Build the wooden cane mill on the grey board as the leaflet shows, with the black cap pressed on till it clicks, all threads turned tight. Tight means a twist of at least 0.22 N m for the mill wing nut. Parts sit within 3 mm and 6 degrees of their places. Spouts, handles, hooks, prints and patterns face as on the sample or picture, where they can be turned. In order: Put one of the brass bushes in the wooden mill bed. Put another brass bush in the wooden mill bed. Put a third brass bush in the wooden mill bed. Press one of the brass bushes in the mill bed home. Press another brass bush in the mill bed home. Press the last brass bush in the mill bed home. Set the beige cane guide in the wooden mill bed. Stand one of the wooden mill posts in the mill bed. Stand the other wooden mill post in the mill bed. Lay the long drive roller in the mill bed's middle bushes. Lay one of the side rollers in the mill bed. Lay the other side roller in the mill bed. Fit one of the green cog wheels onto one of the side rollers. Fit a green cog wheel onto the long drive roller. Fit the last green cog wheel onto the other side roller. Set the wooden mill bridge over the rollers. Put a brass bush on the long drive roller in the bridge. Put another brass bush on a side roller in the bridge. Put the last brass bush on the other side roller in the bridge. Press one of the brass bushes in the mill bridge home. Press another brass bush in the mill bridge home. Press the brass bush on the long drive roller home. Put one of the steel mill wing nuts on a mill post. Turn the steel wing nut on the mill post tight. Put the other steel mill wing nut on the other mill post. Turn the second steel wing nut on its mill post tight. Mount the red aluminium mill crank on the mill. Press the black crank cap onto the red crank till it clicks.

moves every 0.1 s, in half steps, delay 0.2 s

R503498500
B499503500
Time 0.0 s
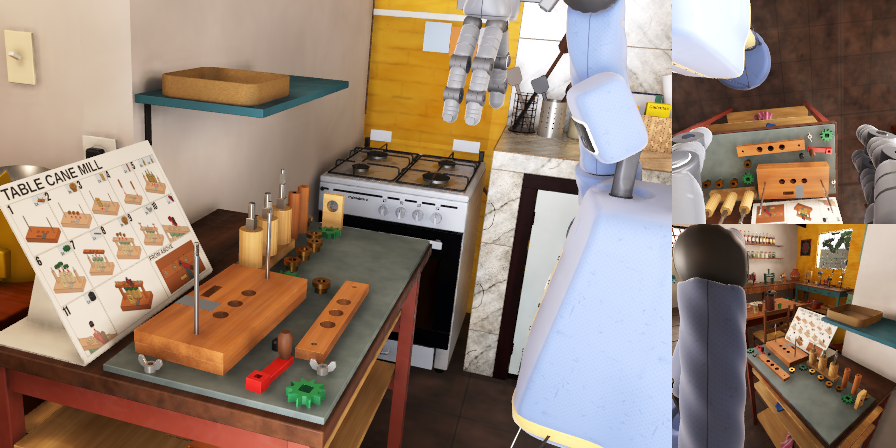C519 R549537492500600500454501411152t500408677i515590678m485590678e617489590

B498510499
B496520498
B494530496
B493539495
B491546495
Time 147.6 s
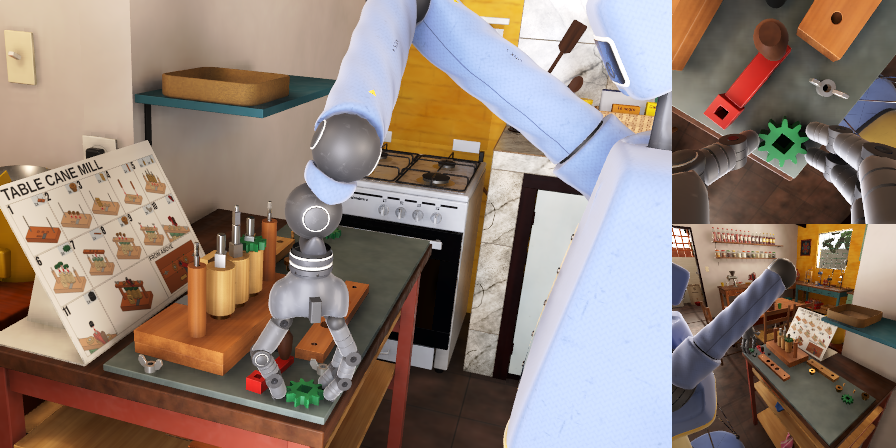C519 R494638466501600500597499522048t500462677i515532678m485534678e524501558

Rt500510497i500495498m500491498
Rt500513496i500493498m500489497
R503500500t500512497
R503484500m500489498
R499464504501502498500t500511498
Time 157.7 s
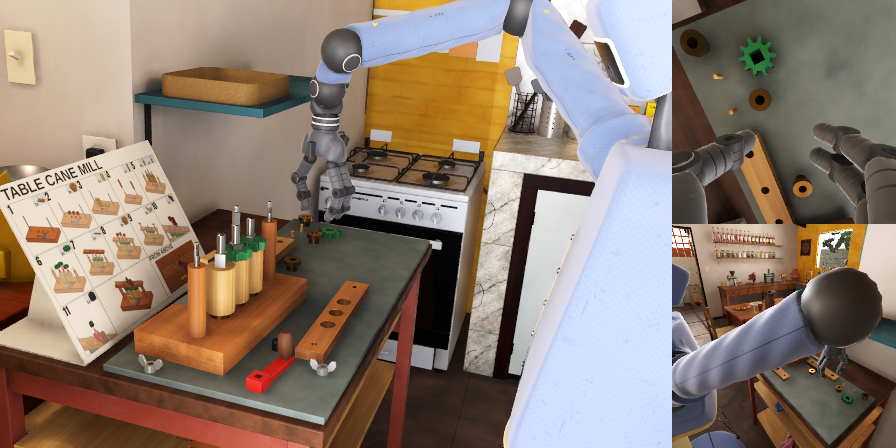C519 R496618619500600500575500434060t500458677i515541678m485541678e600503639

R525532587501512498500e521530522
R518532563501508498500
R511528540503506500500
R506516518
R502502501
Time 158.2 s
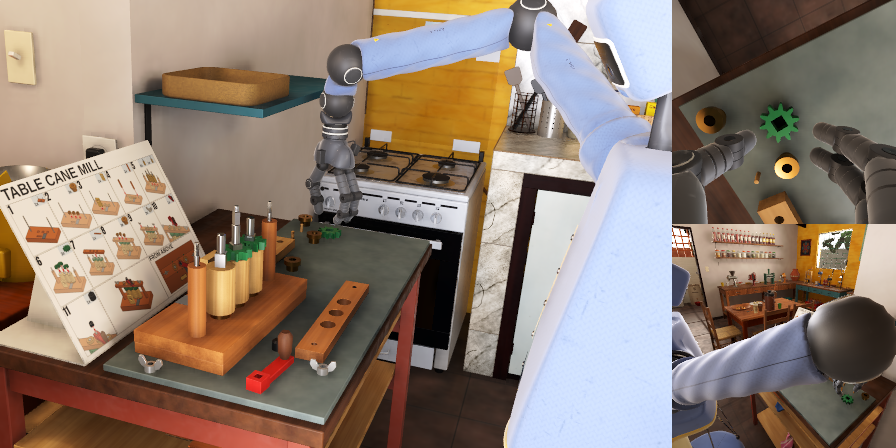C519 R502628642501600499568498427060t500458677i515541678m485541678e607511646

hold
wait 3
R500496497
hold
hold
R500500497
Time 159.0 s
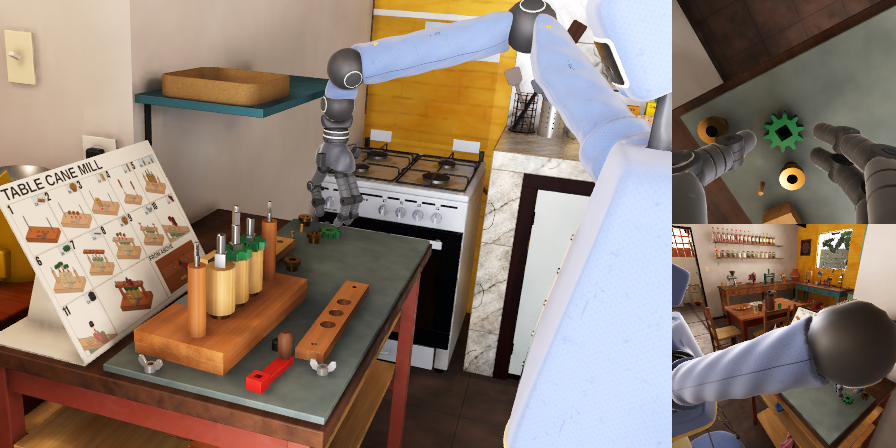C519 R502630643501600500567499426060t500458677i515541678m485541678e607513646

R500518497498500499500
R500536497
R500538497
R503532497499500502500e497532516
R503516497e500528516
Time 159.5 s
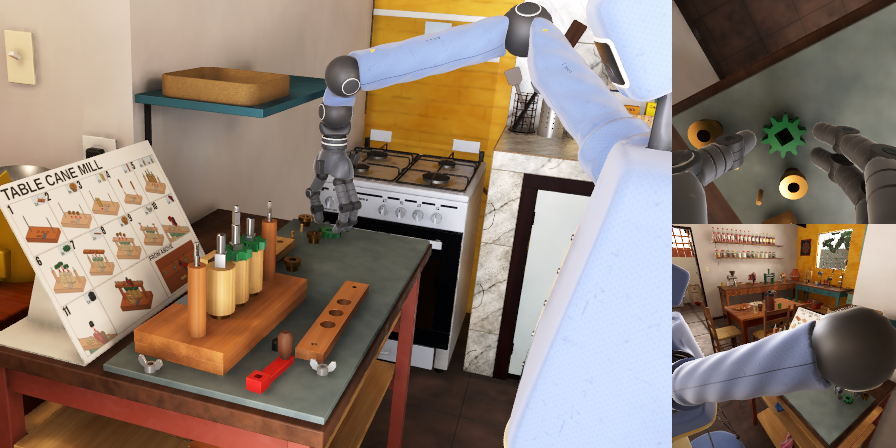C519 R502635643502600499567498426060t500458677i515541678m485541678e606515647

hold
hold
hold
Rt500508500i500492500m500491500
Rt500512500i500488500m500488500
Rt500512500i500488500m500488500
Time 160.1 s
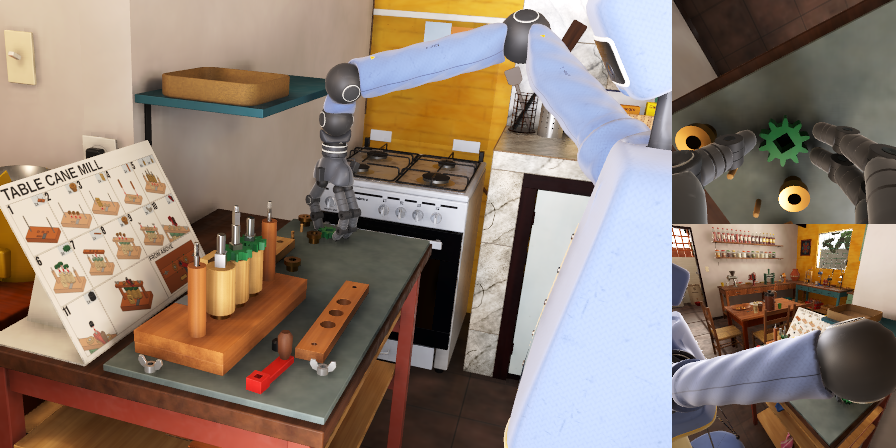C519 R502638643501600499567498426060t500458676i515541678m485541678e606519650

Rt500504500i500499500m500499500
Rt500504499i500499499m500498499
Rt500508497i500495498m500494498
Rt500511496i500492497m500491497
Rt500511497i500493498
R501490496t500512498i500491499m500490498
R501470493t500512498i500492499
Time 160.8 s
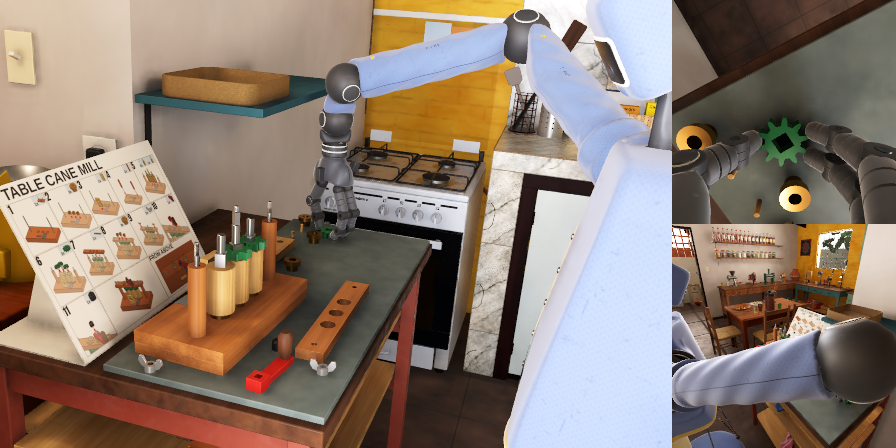C519 R502638643501600499567499426045t500465676i515532678m485533678e606519650

R496448476500498500500
R491434451i500492498
R485430429502498501500e490464477
R481432415e484462475
R479434408500498503500e480466474
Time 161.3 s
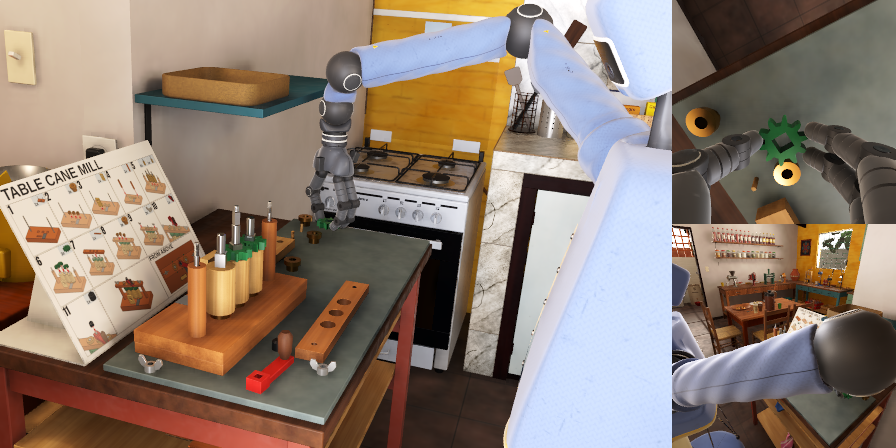C519 R501629638501600499568499427044t500465676i515532678m485533678e607515648

R477438404e477468474
R476442406499498502500e470470471
R473444403500496500500e464470468
R471448402500496500500e460472467
R469450398e458470463
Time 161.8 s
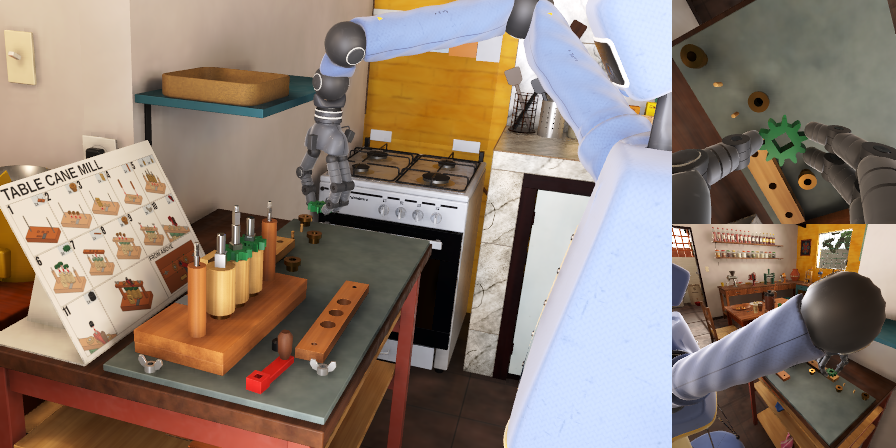C519 R495612614498600500569501428044t500465676i515532678m485533678e601503639

R468450400499498502500e457470460
R467450401e456472459
R467450401500496500500e457458442
R465454403498496499500e461446430
R465452400e460456435
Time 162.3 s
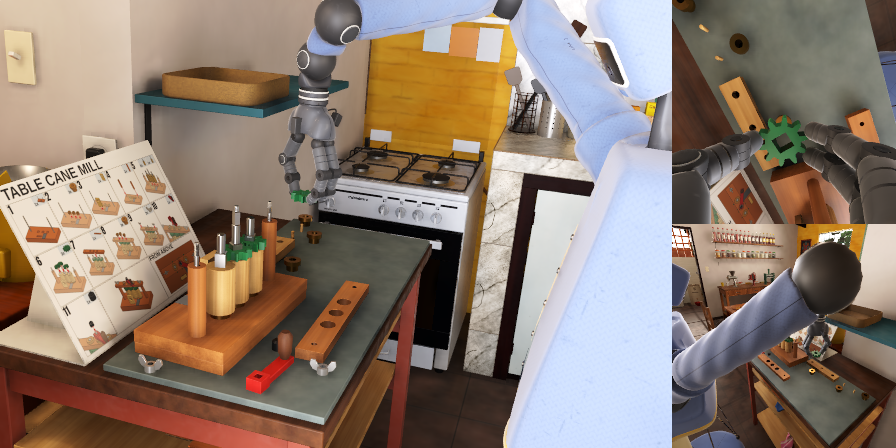C519 R487599587498600500571502429044t500465676i515532678m485533678e589494627

R465450400500498500500e456470444
R464454404500496500500e454478445
R463456406e452480441
R460456403498496499500e451482437
R460458400e449484433
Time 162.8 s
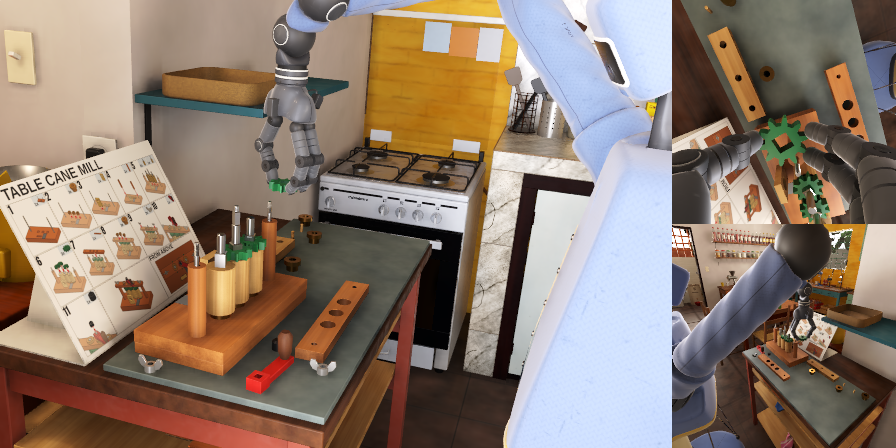C519 R477587560499600501573501432044t500465676i515532678m485533678e577482608

R459464398498496499500e448488430
R459472398e447492429
R458484396498496499500e443500431
R456500395e436508433
R460520400498496499500e437518441
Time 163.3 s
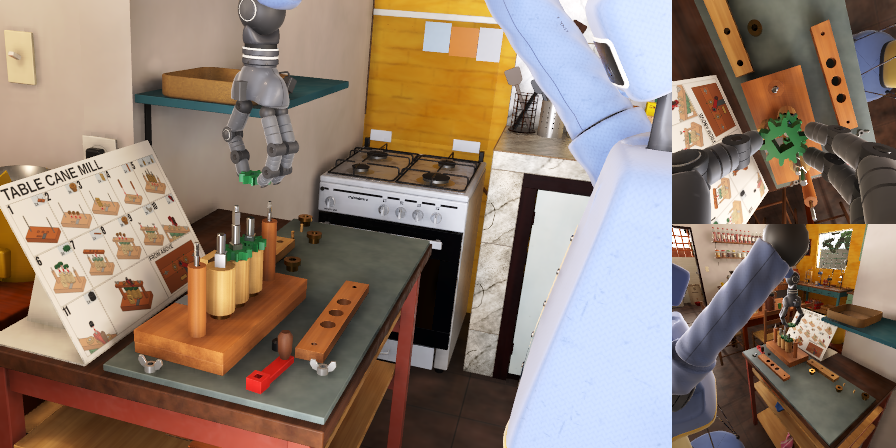C519 R466577533500600500575500434044t500465676i515532678m485533678e563477587

R467538414
R476546434499496502500
R486544457
R494534475
R499514489
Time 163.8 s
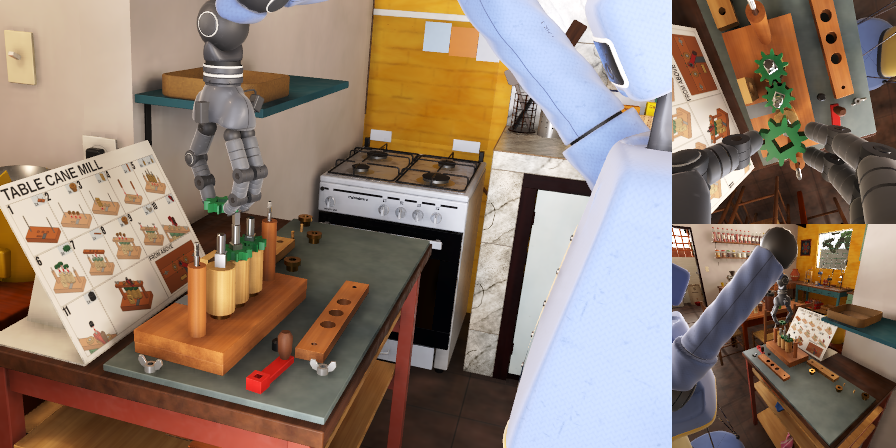C519 R456584509502600499577498437044t500465676i515532678m485533678e548481572

R501500496
hold
hold
R506504505500498500500
R512512510501496498500
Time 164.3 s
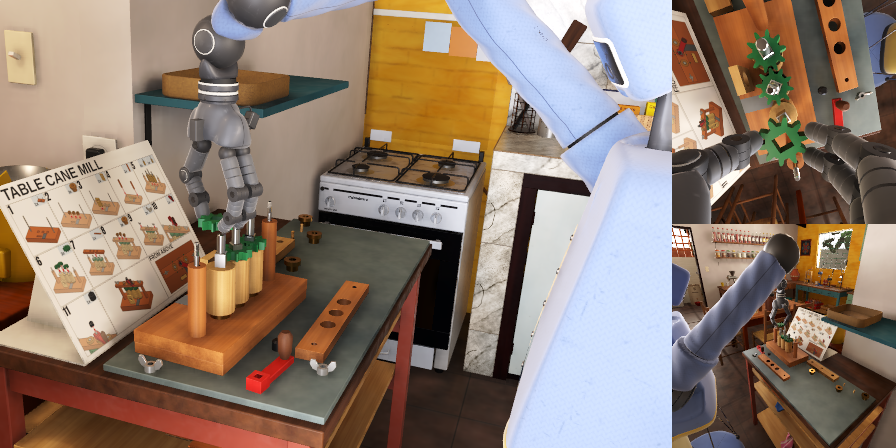C519 R455589506501600499578499437044t500465676i515532678m485533678e544484572

R511512509
R506512502
R503518497
R501526496
R500530497
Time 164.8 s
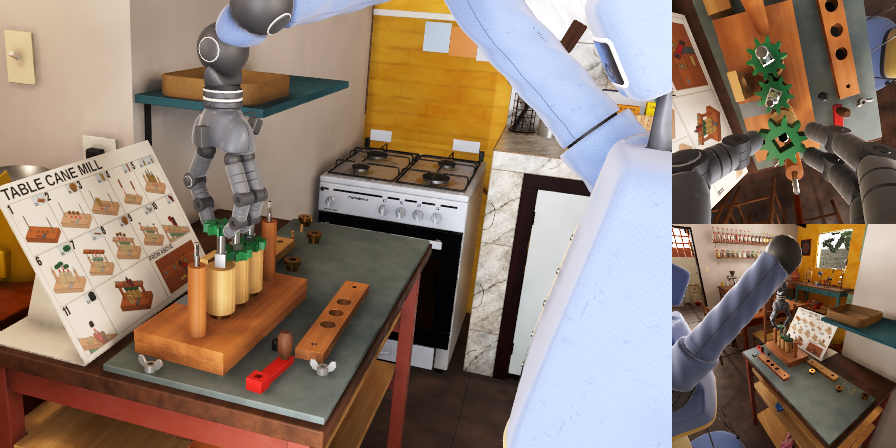C519 R457592508502600499579498438044t500465676i515532678m485533678e544485574

R501528498e487514503
R503516497
hold
hold
hold
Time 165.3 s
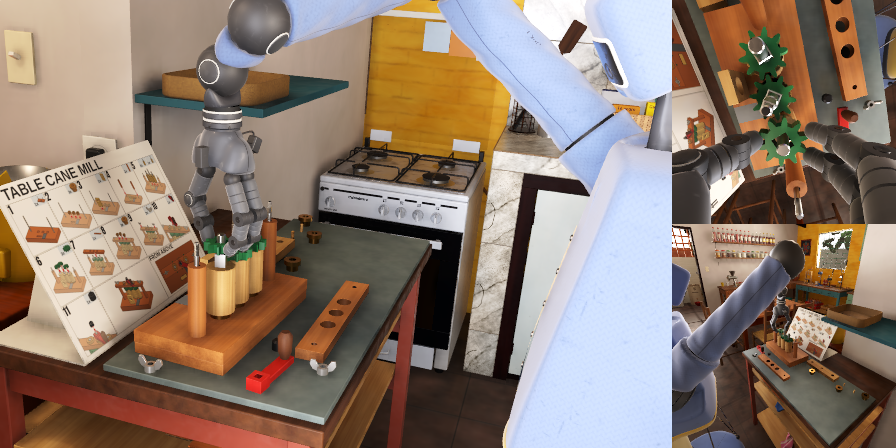C519 R457599508502600499579498438044t500465676i515532678m485533678e542488575

R500498497
R500502497
R500504497
R500506497
R500506497
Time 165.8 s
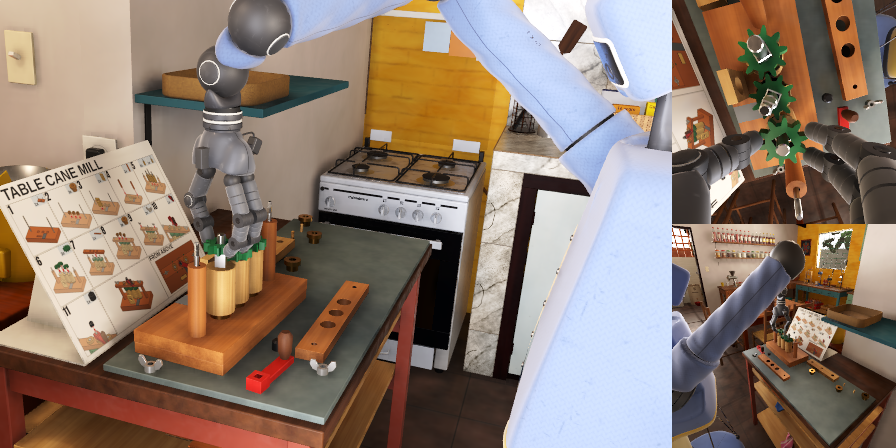C519 R457600508502600499579498438044t500465676i515532678m485533678e542488575

R501508496
R501508496
R500508497
R501508498
R503508497
